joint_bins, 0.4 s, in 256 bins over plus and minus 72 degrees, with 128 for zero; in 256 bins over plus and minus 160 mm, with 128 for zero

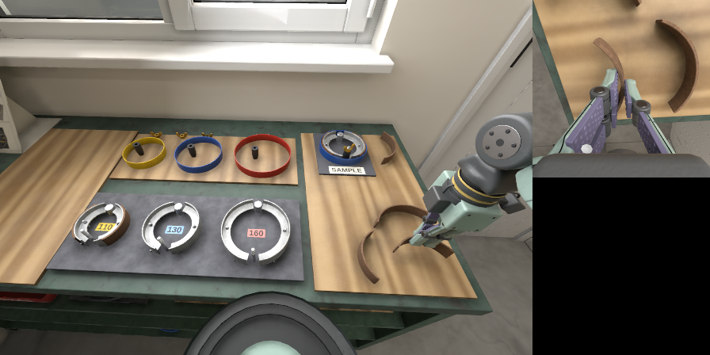R joints 114 100 -74 122 107 -98 -75, 470 -305 66, 0 0 -100, 100 -8 0, 7. Torso joints 563. Base. Camera 235 3 491, 67 3 -74, 4 -100 0

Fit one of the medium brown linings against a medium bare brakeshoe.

127 141 140 132 146 128 156 0 128 128 128 128
